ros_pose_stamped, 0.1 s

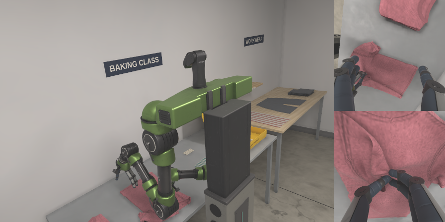R 346 24 40, 21 12 -97, -23 97 7, 0, tips 0 -5 146, 12 7 147, -12 5 147. L 445 235 241, 0 3 -100, 97 25 1, 126, tips 0 75 146, 12 -74 146, -12 -74 146. Base. Camera -598 764 1040, 71 -62 -32, -68 -72 -10
right_pose: {position: {x: 0.3463, y: 0.0242, z: 0.0396}, orientation: {x: -0.111, y: 0.986, z: 0.046, w: 0.114}}
right_gripper: {position: 0.0000}
right_thumb: {thumb_x: 0.0000, thumb_y: -0.0049, thumb_z: 0.1460}
right_index: {index_x: 0.0115, index_y: 0.0071, index_z: 0.1470}
right_middle: {middle_x: -0.0115, middle_y: 0.0052, middle_z: 0.1467}
left_pose: {position: {x: 0.4447, y: 0.2347, z: 0.2411}, orientation: {x: -0.611, y: -0.791, z: -0.013, w: 0.008}}
left_gripper: {position: 0.1261}
left_thumb: {thumb_x: 0.0000, thumb_y: 0.0749, thumb_z: 0.1457}
left_index: {index_x: 0.0115, index_y: -0.0736, index_z: 0.1464}
left_middle: {middle_x: -0.0115, middle_y: -0.0735, middle_z: 0.1465}
base: {forward: 0.0000, left: 0.0000, turn_left: 0.000}

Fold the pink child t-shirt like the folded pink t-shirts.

right_pose: {position: {x: 0.3465, y: 0.0300, z: 0.0320}, orientation: {x: -0.110, y: 0.988, z: 0.047, w: 0.102}}
right_thumb: {thumb_x: 0.0000, thumb_y: 0.0199, thumb_z: 0.1313}
right_index: {index_x: 0.0115, index_y: -0.0129, index_z: 0.1368}
right_middle: {middle_x: -0.0115, middle_y: -0.0125, middle_z: 0.1377}
left_pose: {position: {x: 0.4445, y: 0.2368, z: 0.2414}, orientation: {x: -0.608, y: -0.794, z: -0.013, w: 0.008}}
left_thumb: {thumb_x: 0.0000, thumb_y: 0.0745, thumb_z: 0.1457}
left_index: {index_x: 0.0115, index_y: -0.0739, index_z: 0.1462}
left_middle: {middle_x: -0.0115, middle_y: -0.0739, middle_z: 0.1463}
base: {forward: 0.0000, left: 0.0001, turn_left: 0.000}
